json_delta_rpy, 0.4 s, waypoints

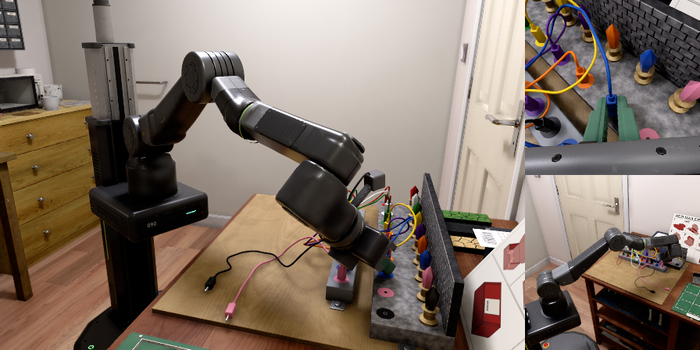R 821 17 60, 15 71 -68, 98 -21 0, 11. Camera 1119 -547 407, -69 66 -30, 69 73 0

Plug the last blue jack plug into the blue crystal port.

{"arm": {"position": {"x": -0.2, "y": -0.4, "z": -15.3}, "rotation": {"roll": -1.7, "pitch": 0.6, "yaw": 0.0}, "grip": 0.00}}
